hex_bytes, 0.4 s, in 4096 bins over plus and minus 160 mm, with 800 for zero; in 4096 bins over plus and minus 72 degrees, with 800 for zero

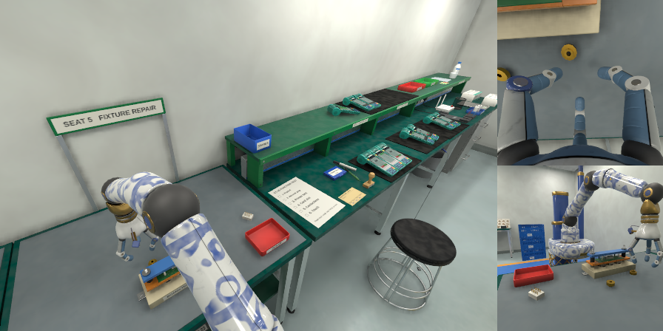R -370 655 497, -1 100 1, -100 -1 -5, 62, tips 0 -39 146, 34 19 147, -34 19 147. Base. Camera 723, 0 54 84, 100 0 0

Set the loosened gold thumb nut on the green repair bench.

86F73C86A800800800BC580088E8007697AD8018937AE7FF800800800
